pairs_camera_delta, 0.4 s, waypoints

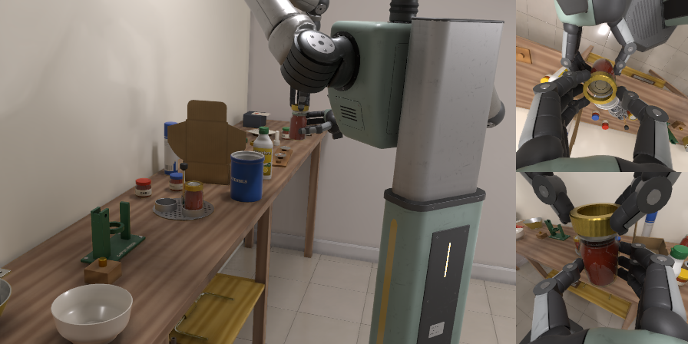R 132 -136 1711, -97 21 -13, -19 -30 93, 47, tips 0 -35 145, 23 31 146, 0 30 146, -23 30 146. L 130 -208 1685, -6 95 30, 0 30 -95, 46, tips 0 29 144, 23 -25 145, 0 -34 147, -23 -25 145. Base. Camera 590, 4 -95 -29

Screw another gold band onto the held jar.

R: position x=+0 y=-1 z=-1 rotation rx=+0.1 ry=-0.3 rz=-0.1 grip=-15 thumb thumb_x=+0 thumb_y=+32 thumb_z=-9 index index_x=+0 index_y=-19 index_z=-6 middle middle_x=+0 middle_y=-18 middle_z=-5 ring ring_x=+0 ring_y=-17 ring_z=-4 | L: position x=+0 y=+2 z=+1 grip=-14 thumb thumb_x=+0 thumb_y=-29 thumb_z=-11 index index_x=+0 index_y=+13 index_z=-4 middle middle_x=+0 middle_y=+27 middle_z=-8 ring ring_x=+0 ring_y=+14 ring_z=-4 | base forward=+0 left=+0 turn_left=+0.0
